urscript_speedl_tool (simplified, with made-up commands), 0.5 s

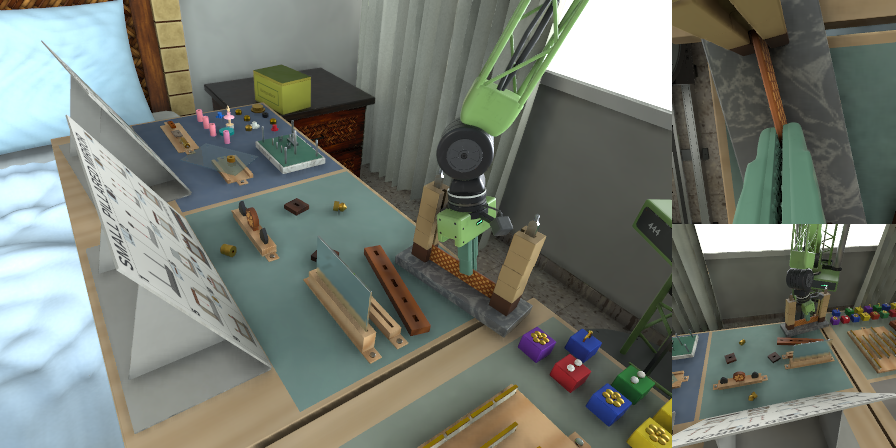R 269 543 598, 18 96 -21, -75 0 -67, 3. Base. Camera 585, 3 59 81, 100 -4 0

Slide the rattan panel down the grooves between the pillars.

speedl(in_tool([-0.001, 0.001, 0.002, 0.01, 0.01, 0.00]), a=5)
rq_move(211)
set_base([0.000, 0.000, 0.000])
